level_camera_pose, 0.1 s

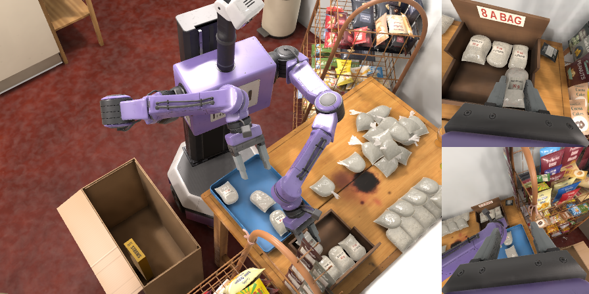R 107 1079 605, 33 67 -66, -90 0 -45, 63. L 303 1359 491, 44 72 -54, -78 0 -63, 38. Base. Camera 2178, 1 85 53, 100 -1 0
R527770401533567434410500455063 L576840373544572446422500437038 B500500500

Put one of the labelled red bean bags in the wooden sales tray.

L576845373543572445422500438052
